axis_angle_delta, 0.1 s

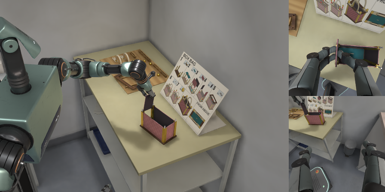R 411 -152 216, 50 71 -50, 82 -58 0, 126, tips 0 -75 146, 12 74 147, -12 74 147. L 465 495 195, 24 32 -92, 74 -67 -4, 0, tips 0 8 145, 12 -8 147, -12 -8 146. Base. Camera 542 -838 1251, -6 78 -62, 100 9 1

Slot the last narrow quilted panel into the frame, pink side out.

right position: 0.0 0.0 0.0; rotation: 1.00 -0.05 0.00 0.1
left position: -0.2 -0.2 -0.6; rotation: 0.73 -0.69 0.00 2.3; thumb: 0.0 -0.7 -0.3; index: 0.0 0.7 -0.3; middle: 0.0 0.7 -0.3
base: 0.0 0.0 0.0
